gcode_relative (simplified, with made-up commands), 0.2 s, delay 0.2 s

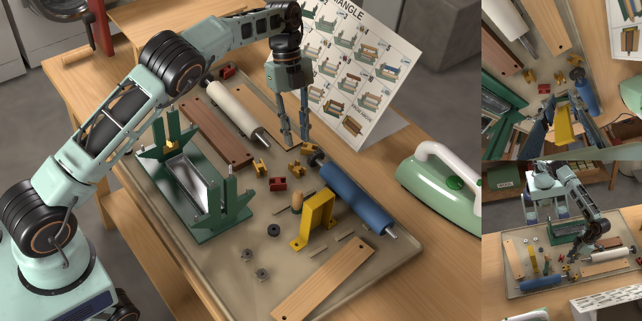R 637 17 127, -11 -43 -90, 97 -23 0, 30. Base. Camera -9 -695 1112, 37 55 -75, 83 -56 0

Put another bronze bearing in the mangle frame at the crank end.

G91 G1 X0.3 Y-0.2 Z-14.3 A-0.5 B0.0 C2.7 S30.4
